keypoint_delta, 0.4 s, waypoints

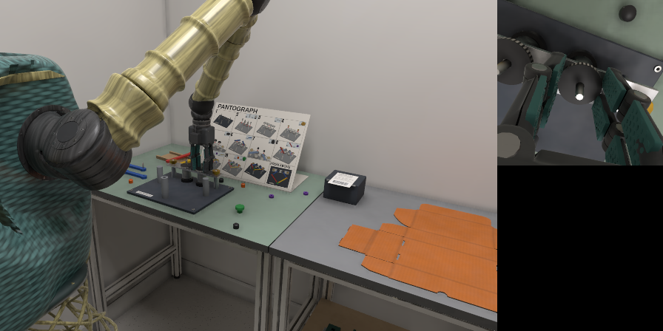R -158 476 1301, -1 100 -1, 89 0 -46, 40. Base. Camera 563, 1 34 94, 100 -3 0

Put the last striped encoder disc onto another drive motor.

R499500499487501508515501493 B500500500
